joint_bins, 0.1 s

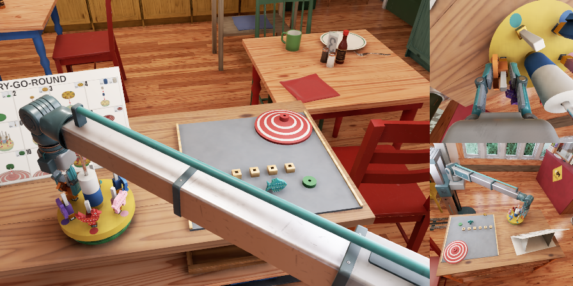R joints 42 93 267 267 0 -93 78, 786 -667 953, 0 0 -100, -86 51 0, 31. Torso joints 643. Base. Camera 526 73 1649, -13 -77 -63, -98 18 -1

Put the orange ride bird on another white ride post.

128 128 128 128 128 128 128 104 128 128 128 128
